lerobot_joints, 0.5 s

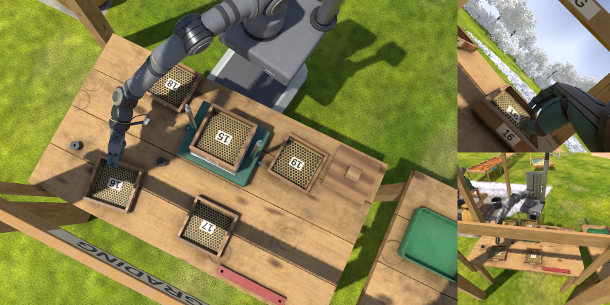R joints 17 73 -10 60 -65 -43 52, 704 -130 79, 48 15 -86, 83 26 50, 26, tips 12 20 105, 18 58 106, 3 59 105. Torso joints 527. Base. Camera 625 245 1276, -13 -7 -99, -58 82 1
{"j1.pos": 17.3, "j2.pos": 72.9, "j3.pos": -9.6, "j4.pos": 60.3, "j5.pos": -65.2, "j6.pos": -42.6, "j7.pos": 51.5, "grip.pos": 33, "thumb_x.pos": 12.5, "thumb_y.pos": 20.0, "thumb_z.pos": 104.6, "index_x.pos": 17.7, "index_y.pos": 58.4, "index_z.pos": 105.6, "middle_x.pos": 3.4, "middle_y.pos": 59.2, "middle_z.pos": 105.1, "t1.pos": 526.8, "forward.pos": 0.0, "left.pos": 0.0, "turn_left.pos": 0.0}

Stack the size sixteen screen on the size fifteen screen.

{"j1.pos": 18.1, "j2.pos": 80.1, "j3.pos": -9.1, "j4.pos": 53.2, "j5.pos": -64.6, "j6.pos": -42.2, "j7.pos": 51.1, "grip.pos": 33, "thumb_x.pos": 12.6, "thumb_y.pos": 19.8, "thumb_z.pos": 104.6, "index_x.pos": 17.7, "index_y.pos": 58.3, "index_z.pos": 105.6, "middle_x.pos": 3.4, "middle_y.pos": 59.3, "middle_z.pos": 105.0, "t1.pos": 526.8, "forward.pos": 0.1, "left.pos": 0.0, "turn_left.pos": 0.0}
